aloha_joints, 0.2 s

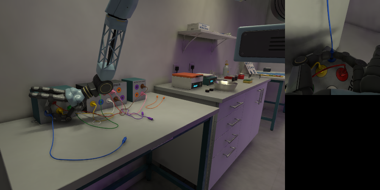R joints -27 75 -14 84 -47 -54 14, 867 405 53, 48 73 -48, 4 53 85, 4, tips 0 -16 159, 30 126 155, 0 11 161, -30 126 155. Torso joints 709. Camera 68 702 330, 62 -74 -24, -76 -65 2
[-0.463, 1.308, -0.246, 1.468, -0.828, -0.936, 0.240, 0.03, 0.000, -0.016, 0.159, 0.030, 0.126, 0.155, 0.000, 0.011, 0.161, -0.030, 0.126, 0.155, 0.709]

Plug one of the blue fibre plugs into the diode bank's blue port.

[-0.458, 1.316, -0.248, 1.450, -0.830, -0.934, 0.241, 0.00, 0.000, -0.004, 0.151, 0.030, 0.126, 0.156, 0.000, -0.008, 0.149, -0.030, 0.127, 0.155, 0.709]
